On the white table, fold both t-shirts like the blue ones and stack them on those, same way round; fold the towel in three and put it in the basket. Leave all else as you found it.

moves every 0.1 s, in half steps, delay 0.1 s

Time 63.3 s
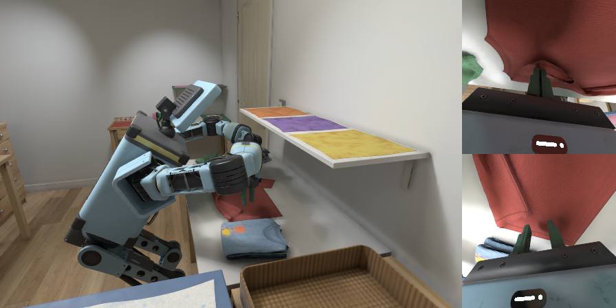C520 R512646494501600500571499570033e497580418 L501647561454589495510500401002e473592620

R475508506500480500500
R488516503502488501500
R496528502
R500538500
R501538498
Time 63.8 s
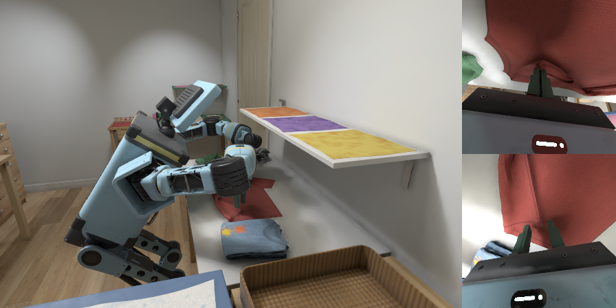C520 R507651495500600500562500578033e498583419 L501647561454589495510500401002e473592620

R500524500
hold
hold
hold
hold
R500500497500500500494
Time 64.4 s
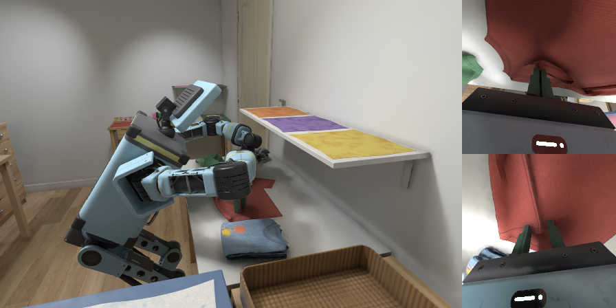C520 R507656495500600500563500578033e499585419 L501647561454589495510500401002e473592620

R498500496500500500489e497494500
hold
R498500499500500500494
R497500498
R497500498500502500495
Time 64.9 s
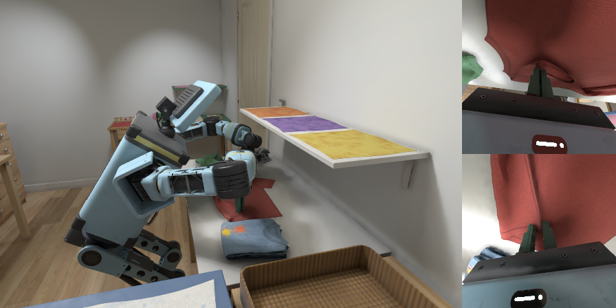C520 R506656494500600500563500578016e498584418 L501647561454589495510500401002e473592620

R497500498
R498500496498500499497
R498500496
R497500498500500500495
R497500498
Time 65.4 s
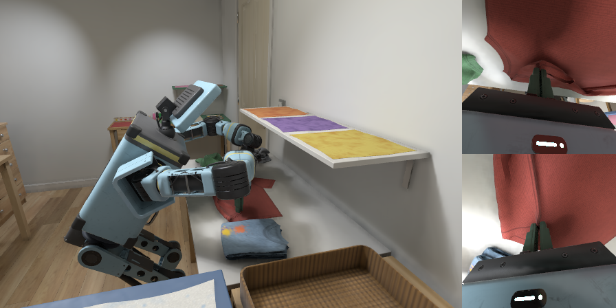C520 R506656493501600500563500578002e498584418 L501647561454589495510500401002e473592620

hold
R500500497
hold
hold
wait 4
R494486498499508504500
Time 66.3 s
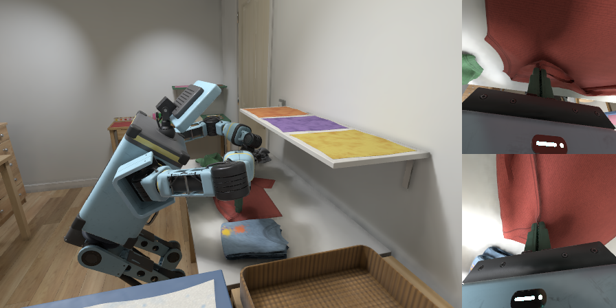C520 R505655492501600500563500578002e498584417 L501647561454589495510500401002e473592620

R489472494498516509500
R486468492497518510500
R483468489497520510500
R478472486496520512500
R474476485495520514500
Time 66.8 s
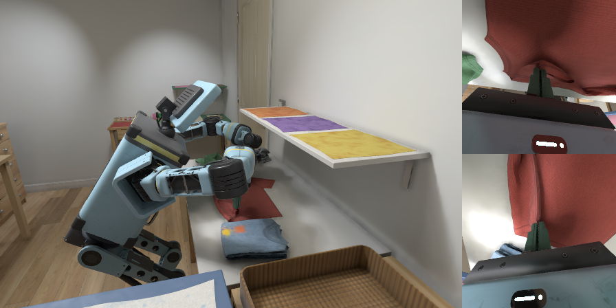C520 R502648490492600498574507567002e495581415 L501647561454589495510500401002e473592620

R469478481495522514500
R464480477495524514500e489510479
R460484477493524515500
R454488477492524517500
R453490479491524515500
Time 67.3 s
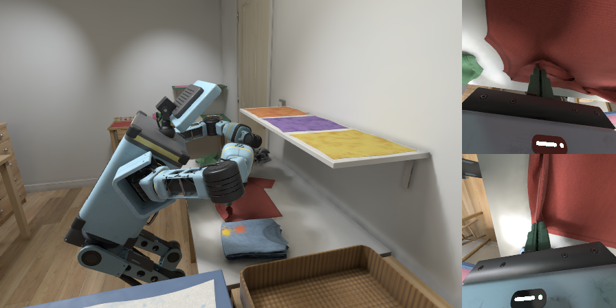C520 R492643484479598496585521549002e492582410 L501647561454589495510500401002e473592620

R451498482491522515500
R447510484491520515500
R443518486489520517500
R447520487489520517500e496506492
R456518489491520515500
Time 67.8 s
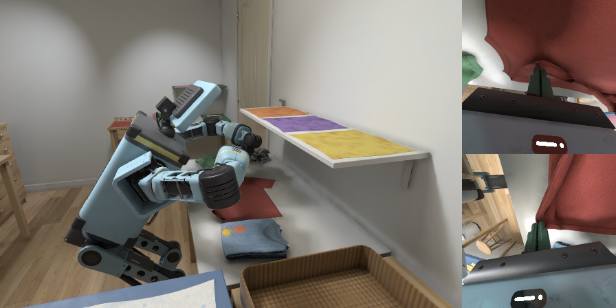C520 R477644480463593493589537528002e490584407 L501647561454589495510500401002e473592620

R479504491493514509500
R505492494496508502500
R531484496499504494500
R545480497503502490500
R551486499502500491500e503512500
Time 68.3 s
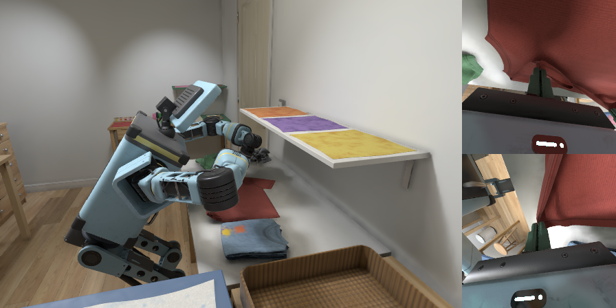C520 R478644478460592493590540518002e489584405 L501647561454589495510500401002e473592620

R550496501
R546504503
R543506503
R539508502500502503500
R532510502499502507500
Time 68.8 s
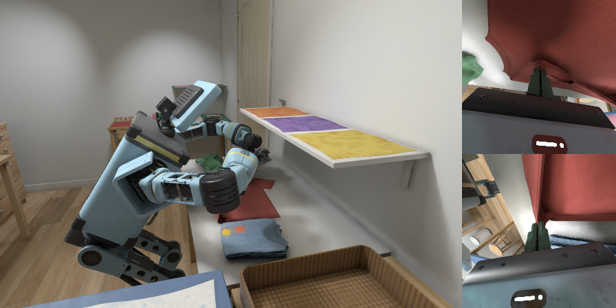C520 R490643478462592493591538518002e492587407 L501647561454589495510500401002e473592620

R526518502498500509500
R523526503498500509500
R520530503498500509500
R516530502497500508500
R510518500
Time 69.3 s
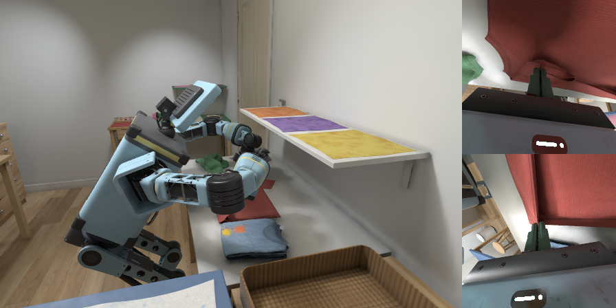C520 R497649479454589492587546517002e496591412 L501647561454589495510500401002e473592620

Re502498504
hold
hold
hold
R500502500500500503500 L504508501500500503500
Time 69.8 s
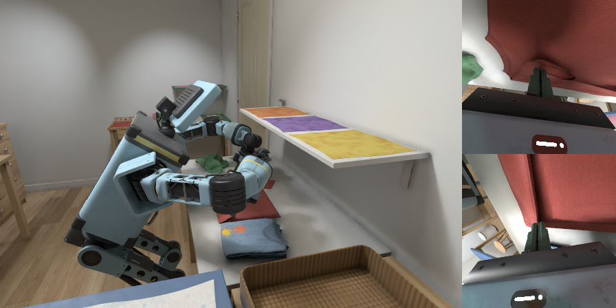C520 R498651479454588492587547516002e496591412 L501647561454589495510500401002e473592620

R503504500 L507516501499500507500
R504506501500500503500 L507516501499500507500
R504504501500500503500 L507512501499500507500
R503502500499500504500 L504510501499500507500
R503502500500498503510 L504508501499500507510
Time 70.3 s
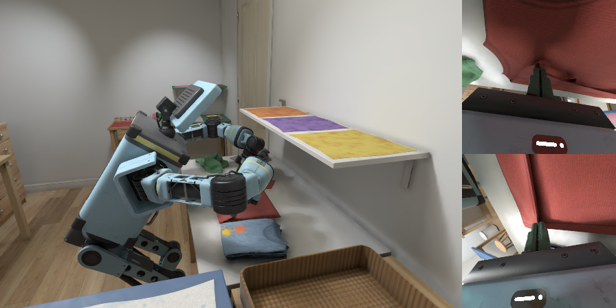C520 R499652479452587492585549517002e497592413 L503650561449586495510500401002e475596617

R502502501500498503508 L504506501501500506508
R502500501499500502505 L501504498500500503509
R503500500 L500502500
R503498500500500500509 L502500501500500500514
R506494499 L507498501
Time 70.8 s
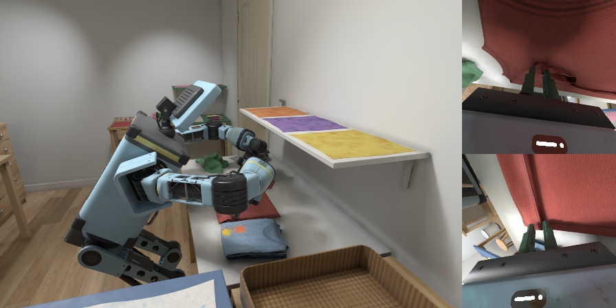C520 R499652479450586491584551517021e497592413 L503652562446584495510500401024e475597616

R509488502501500498505 L510496500500500500506
R512484501 L512492501
R513482503500500500500 L513490503
R509488502
hold
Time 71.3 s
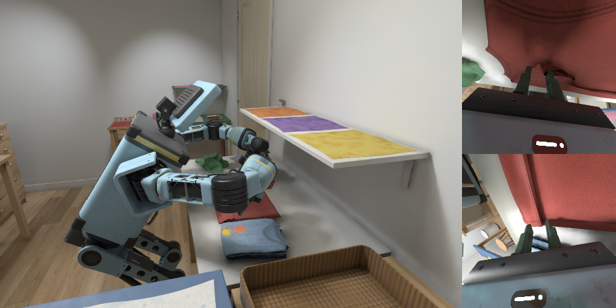C520 R502648480450586492585550517026e498591414 L506650562446584495511500401030e476596614

hold
R507496501501500496500 L509494502499504492500
R513492503501500488500e495488496 L517490501498508483500
R516490502502500484500e492480494 L522488502498512480500
R518490503502500484503e494486495 L522488504499512479500
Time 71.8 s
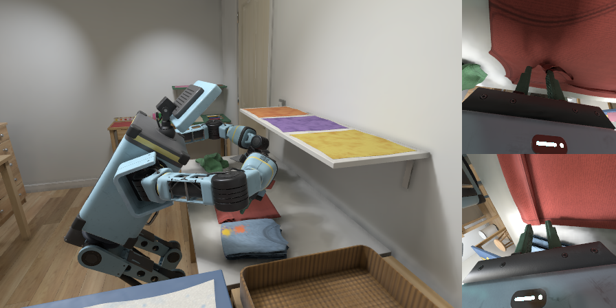C520 R504647480455589492587545518026e497589414 L509649562452588496506499400030e476594614

R520490503502500484500 L525488504497512478500
R520490503502502484500 L525490504496514476500
R522490504503502482500 L528488504497514475500e491478511
R522494504502500481500 L526492502497514475500e491480511
R525496504502500481500 L529494502497516475500
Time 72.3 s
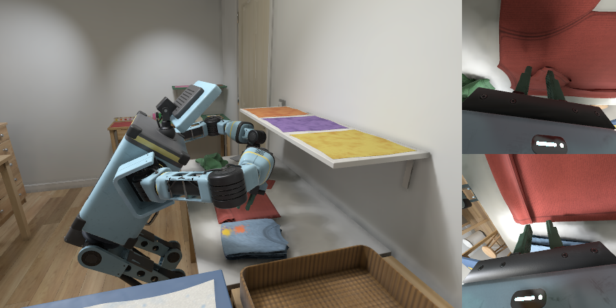C520 R510645481470595495594530518029e495586413 L516645563473596498493496400030e474589617

R526498505503500482500 L530498503497518475500
R528500504504500485500 L529500505498522480500
R526500502501500488500 L528500504500526487500
R528502504501502488500 L528504504501530488500
R528504506501502488500 L528504504501532488500
